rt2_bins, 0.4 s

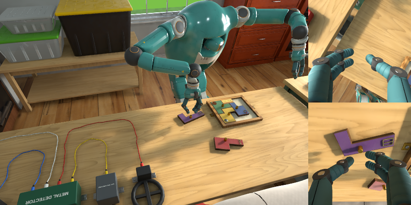R 410 -296 792, 19 -2 -98, 12 99 0, 22, tips 0 -20 146, 12 19 146, -12 19 146. L 518 326 917, 38 7 -92, 29 -96 4, 24, tips 0 21 145, 12 -20 146, -12 -20 146. Base. Camera 1004 -807 1537, -67 32 -67, 42 91 1

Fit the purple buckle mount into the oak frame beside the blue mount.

0 127 128 109 132 159 128 209 128 128 128 128 128 128 128 128 128 128 128 128 128 128 128 207 128 128 128 128 128 128 128 128 128 128 128 128
